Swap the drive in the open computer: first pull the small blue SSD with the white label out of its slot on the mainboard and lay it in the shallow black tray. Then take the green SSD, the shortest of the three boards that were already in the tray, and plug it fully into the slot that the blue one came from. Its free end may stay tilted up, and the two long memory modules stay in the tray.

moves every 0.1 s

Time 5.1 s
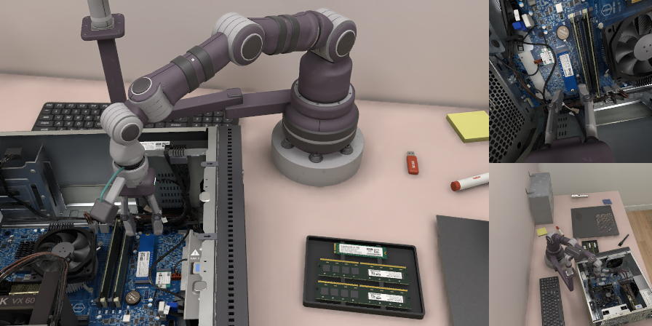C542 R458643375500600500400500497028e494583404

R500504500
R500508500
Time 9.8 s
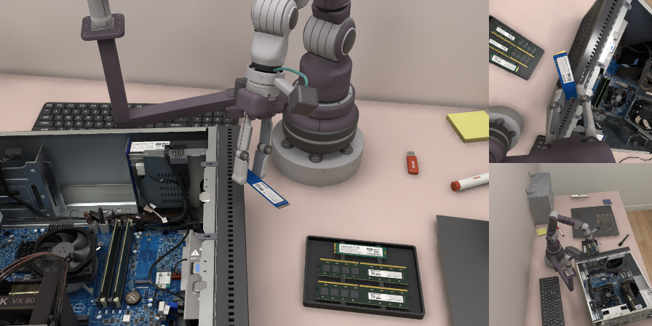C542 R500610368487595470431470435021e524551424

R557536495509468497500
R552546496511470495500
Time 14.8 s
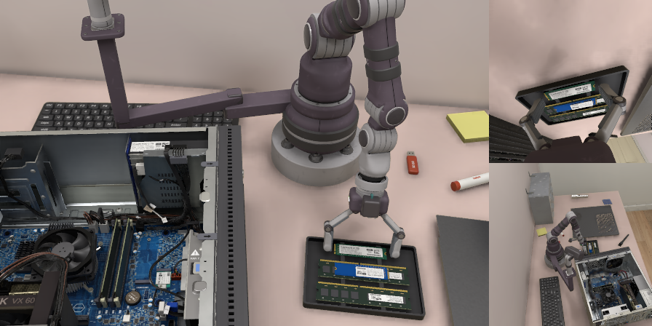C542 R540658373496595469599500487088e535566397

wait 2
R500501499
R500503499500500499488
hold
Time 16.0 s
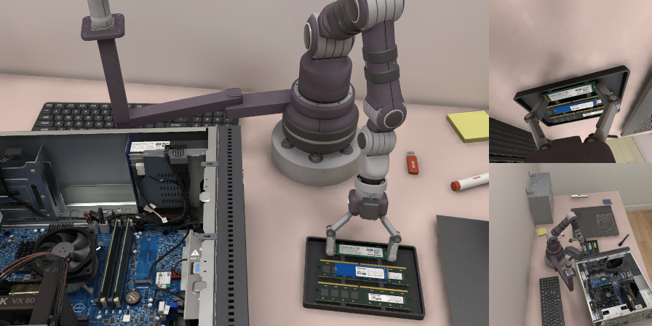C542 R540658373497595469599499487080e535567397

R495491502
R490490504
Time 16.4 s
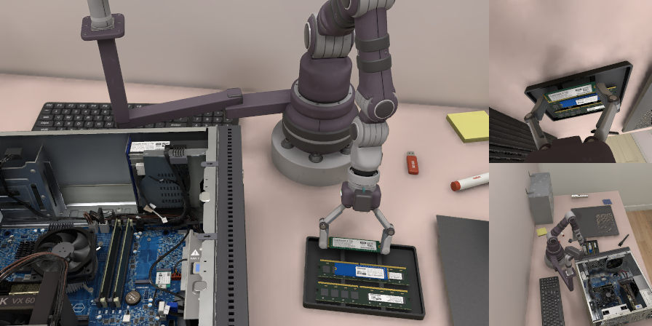C542 R536655374497595469599499487080e533564399

R473499512
R478502510
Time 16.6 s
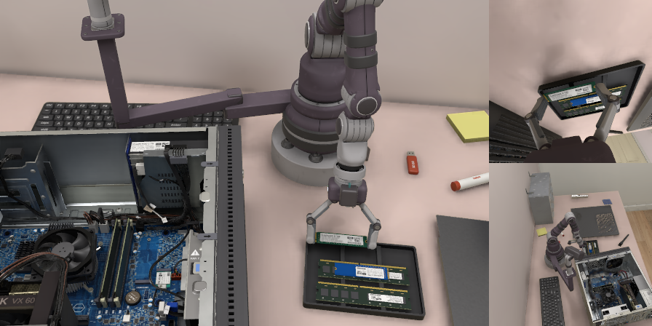C542 R531655376497595469599499487080e530563400

R487505506
R493507503
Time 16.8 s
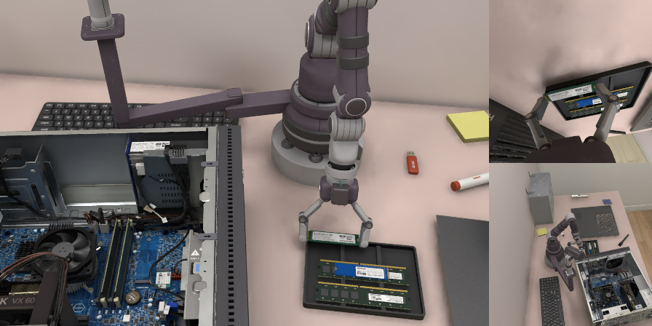C542 R529656377497595469599499487080e528563400

R498507501
R499505500500499501510
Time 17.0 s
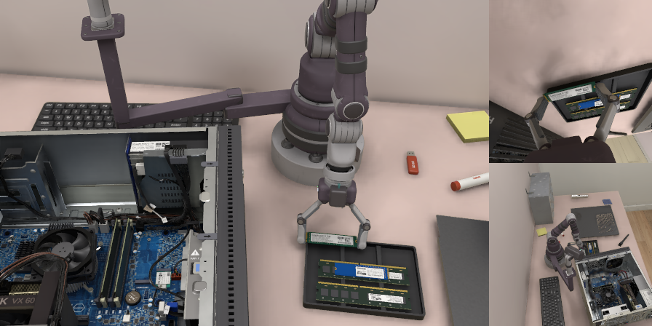C542 R529657378497595469599499487080e528564399

R500503500500500501508
hold
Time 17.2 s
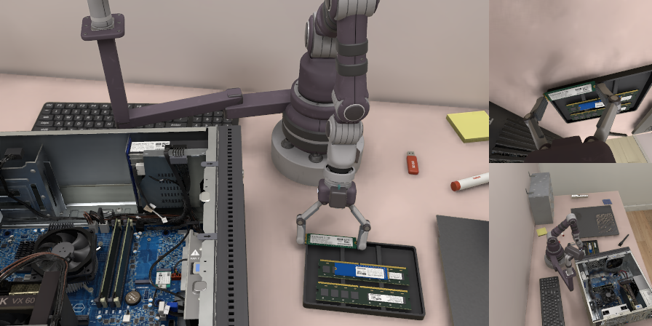C542 R529657378496595469599500487084e528565398

R500501500500500500500
R500500500
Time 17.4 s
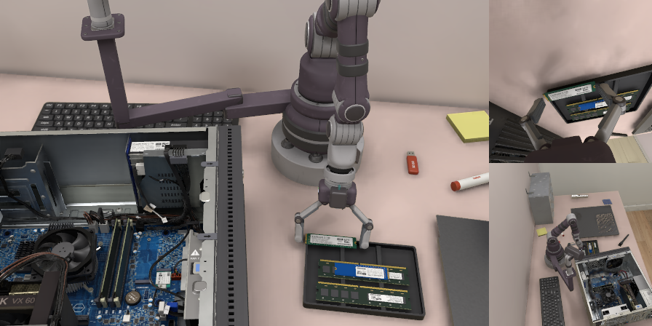C542 R529657378496595469599500487088e528565398

hold
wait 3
R500498500
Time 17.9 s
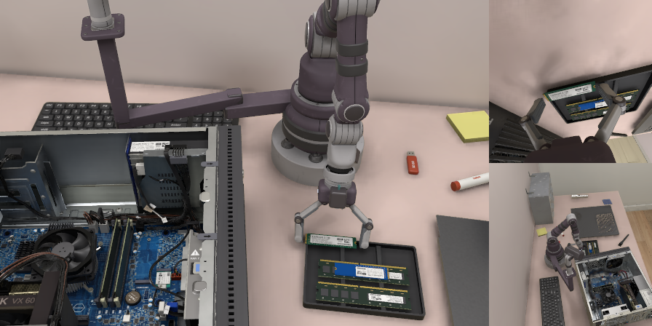C542 R529657378496595469599500488088e528565398

R500496500500499500500
R501493500501495501500
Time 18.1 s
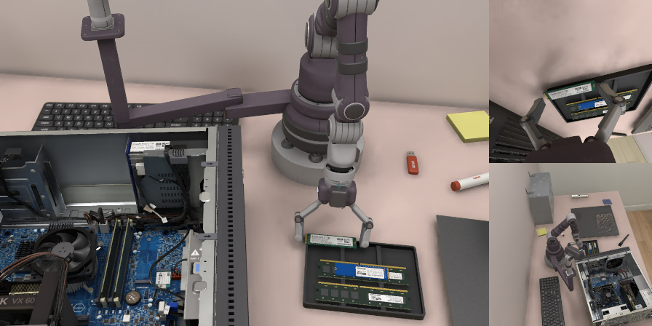C542 R529657378496595470599500488088e528565398

R502491500503488502500
R504489500506478504500
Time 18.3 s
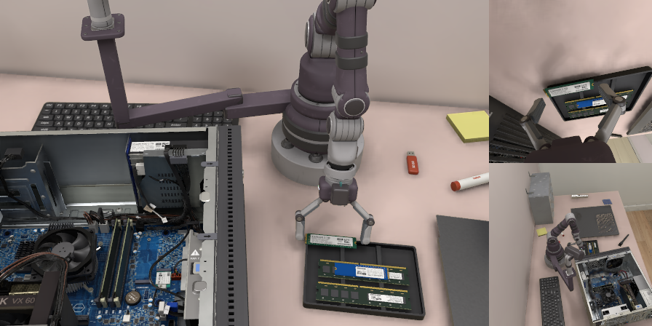C542 R529655378497596471600501495088e528563400

R505488500508469506460
R506490500510460508460
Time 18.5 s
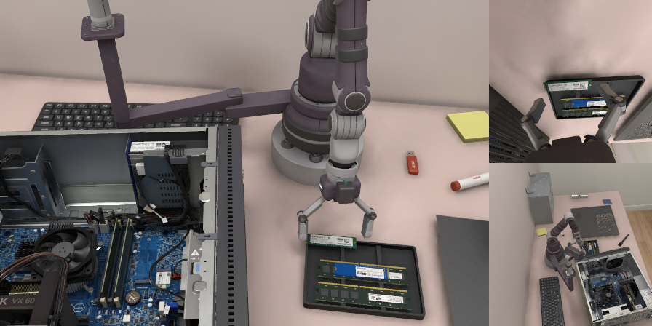C542 R530653378499597475599505514087e528562402

R507492501511455510460
R508495501513451510460
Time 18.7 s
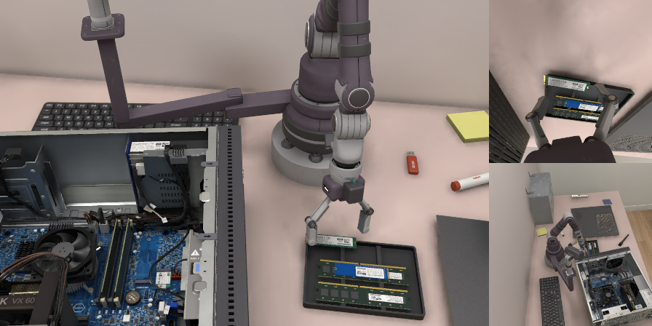C542 R531652378499598481592508539074e528561403

R508496501513450511460
R508497501513449511461
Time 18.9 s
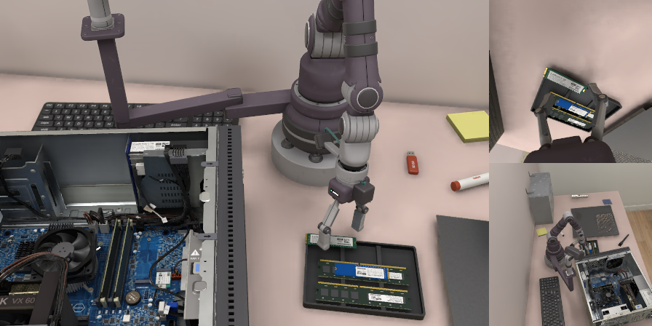C542 R533651378497599489576510564056e530561403

R507498501513450510500
R507499501513452510500
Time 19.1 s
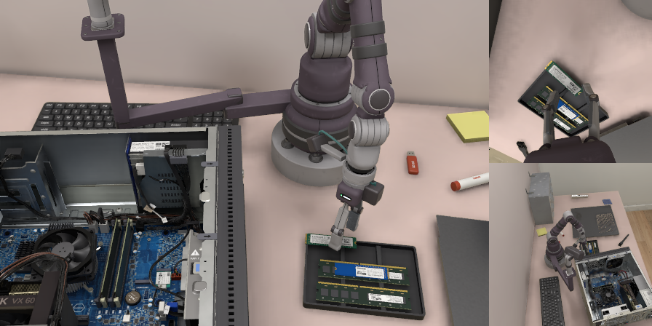C542 R534651378494600495555508583037e531561402

R506500500512456509500
R506502500509463507500
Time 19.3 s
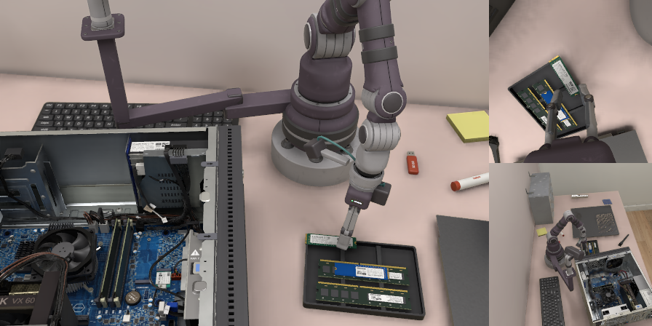C542 R535651378489599499532504595030e534562401

R504504500507472505500
R503504500504483503500
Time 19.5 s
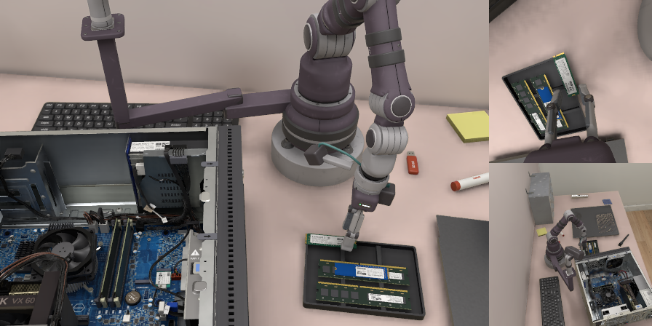C542 R535652378487599501517501599030e535563400

R501504500502491502500
R500503500
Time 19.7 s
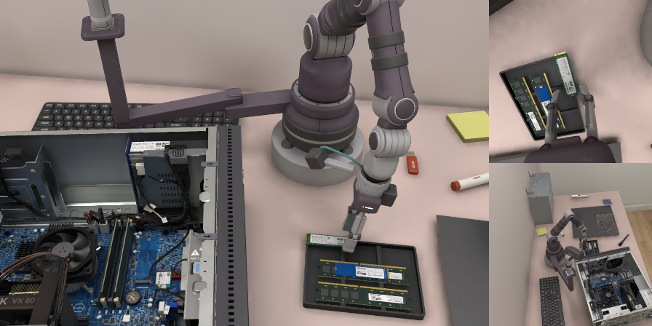C542 R536652378486599502513500599030e536564400

R500502500
hold
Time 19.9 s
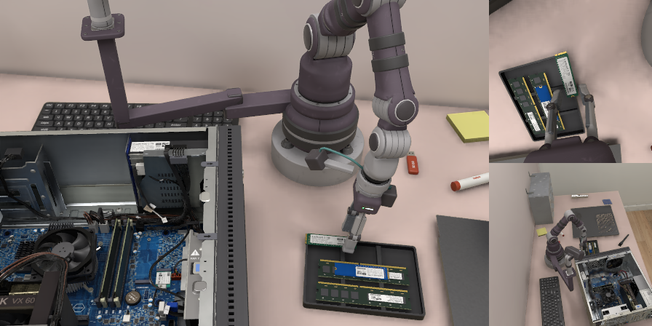C542 R536653378485599502512500599030e536564400

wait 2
R500502500
R500504500
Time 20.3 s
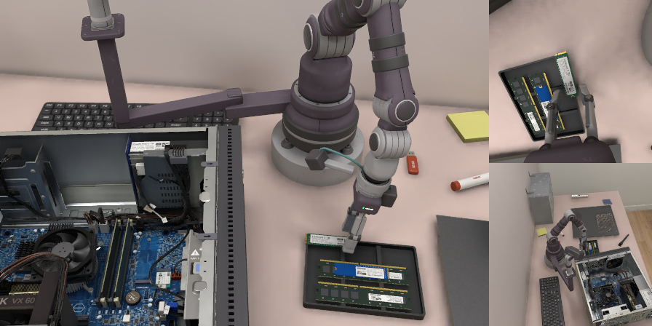C542 R536653378485599502512500599030e536564400

R500506500
R500507500500500500479
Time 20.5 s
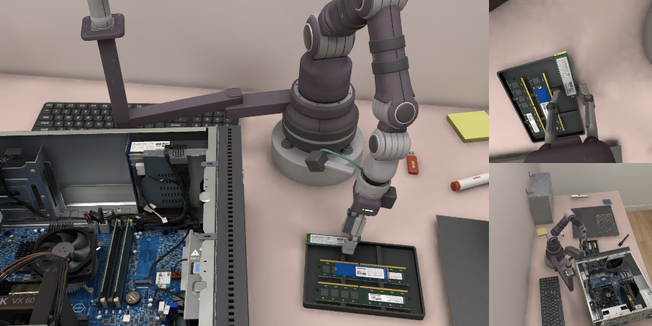C542 R536654378485599502512500599030e536565399

hold
hold
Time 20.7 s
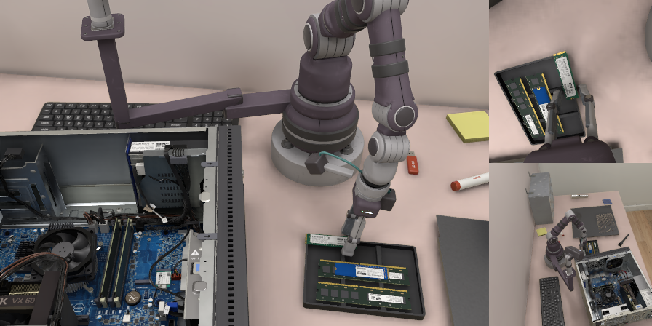C542 R536655378485599502512500599029e537566398

hold
hold
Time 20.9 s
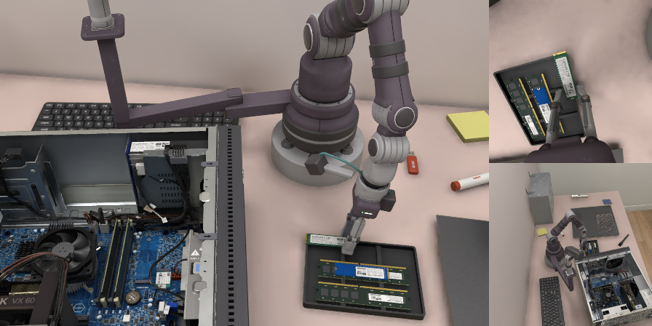C542 R536655378485599502512500599022e537566398

hold
hold
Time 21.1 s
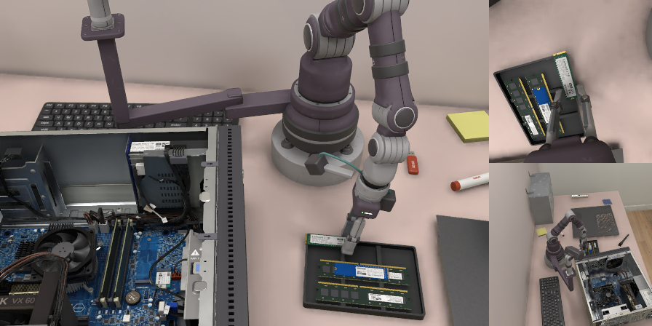C542 R536655378485599502512500599021e537566398

R500496500
R499492500499503499500
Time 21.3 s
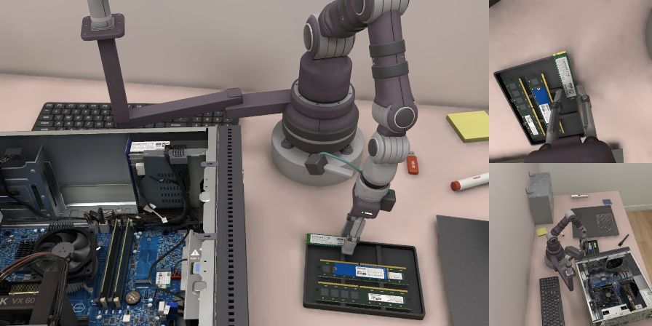C542 R536655378485599502512500599021e537566398

R497483500497510497500
R495476501494519493500
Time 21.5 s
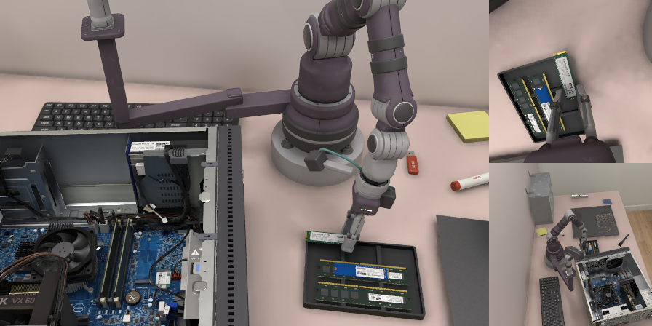C542 R535653378487599501515501599021e536564400

R493470501490529489500
R492468501487535487500
